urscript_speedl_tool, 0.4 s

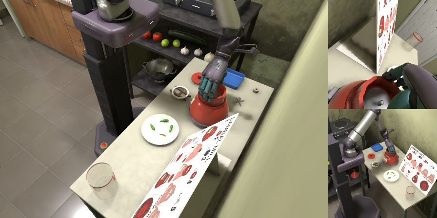R 206 651 640, 3 100 -4, -58 -1 -81, 96, tips 13 -11 123, 21 103 125, 4 100 126, -13 96 122, -28 96 107. Base. Camera 803, 0 77 64, 100 0 0

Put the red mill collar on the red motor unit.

speedl(in_tool([-0.001, 0.004, 0.000, -0.02, -0.02, 0.69]), a=5)
rq_move(36)
set_thumb([0.003, 0.001, 0.000])
set_index([-0.002, 0.002, 0.000])
set_middle([0.000, 0.000, 0.000])
set_ring([0.000, 0.000, 0.000])
set_little([0.000, 0.000, 0.000])
set_base([0.000, 0.000, 0.000])
